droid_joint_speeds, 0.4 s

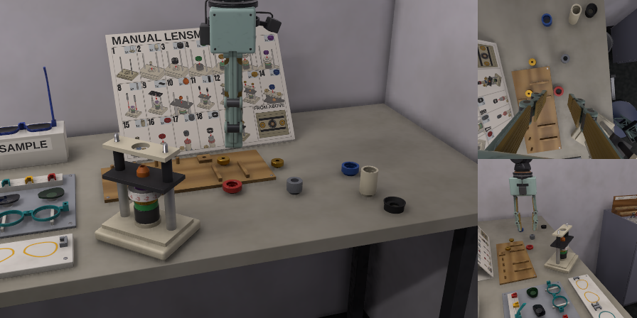R joints -21 51 80 0 50 -116, 875 331 135, -2 -1 -100, -68 -73 2, 59. Torso joints 203. Base. Camera 194 -435 547, 61 67 -42, 74 -67 -1

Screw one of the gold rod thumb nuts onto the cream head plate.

[0.06, 0.40, -0.69, 0.01, 0.30, -0.45, 0.66, 0.000, 0.000, 0.000, 0.000]
